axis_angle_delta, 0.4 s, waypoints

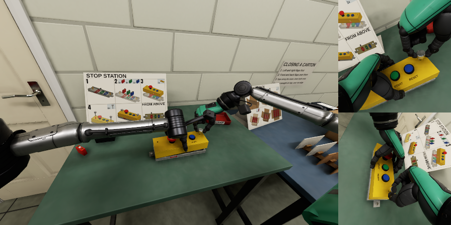R 451 -315 978, 1 0 -100, 54 84 1, 7, tips 16 32 124, 16 62 125, 6 45 63, -10 43 55, -22 42 50. L 450 -228 940, -5 -30 -95, -99 14 0, 70, tips 14 -4 124, 21 -89 125, 4 -89 125, -12 -89 122, -27 -92 108. Base. Camera 153 -33 1298, 78 -33 -53, -36 -93 5

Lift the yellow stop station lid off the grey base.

right position: 0.0 0.0 0.0; gripper: 0.0; thumb: 0.2 2.2 -0.8; index: 0.4 -2.3 -0.9; middle: 0.0 0.0 0.0; ring: 0.0 0.0 0.0; little: 0.1 0.0 0.0
left position: -0.1 -0.1 0.5; rotation: -0.51 -0.08 0.85 0.2; gripper: 5.5; thumb: 0.1 -1.9 -0.1; index: 0.0 0.8 0.0; middle: 0.0 0.6 -0.1; ring: 0.0 0.2 0.0; little: 0.0 0.1 0.1
base: 0.0 0.0 0.0
